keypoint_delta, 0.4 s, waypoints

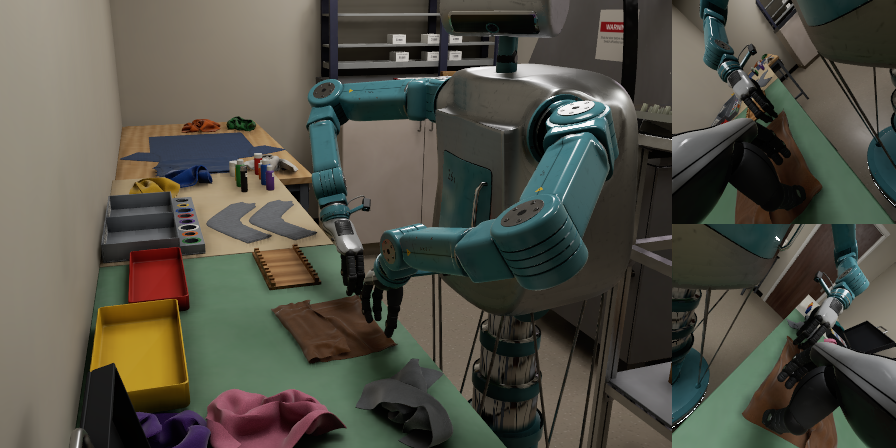R 30 546 1284, 1 100 -6, 26 -6 -96, 43, tips 15 18 124, 21 76 125, 4 76 125. L 83 546 1106, -2 100 5, 38 6 -93, 43, tips 15 -18 124, 21 -76 125, 4 -76 125. Base. Camera 589, 0 31 95, 100 0 0

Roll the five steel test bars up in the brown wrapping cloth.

R510526489497500509501502501t500499500i500500500m500500500 L500526518499500488504503500t500500500i500500500m500500500 B500500500
